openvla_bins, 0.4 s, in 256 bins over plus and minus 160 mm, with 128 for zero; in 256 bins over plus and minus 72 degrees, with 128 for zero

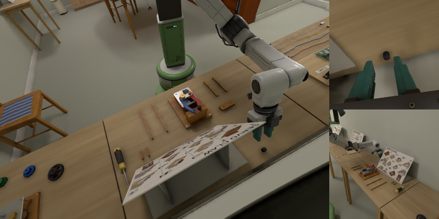R 377 98 567, 28 80 53, 94 -35 3, 34. Base. Camera 648, -15 -57 -81

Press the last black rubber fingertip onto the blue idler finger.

138 144 131 126 121 124 92 128 128 128
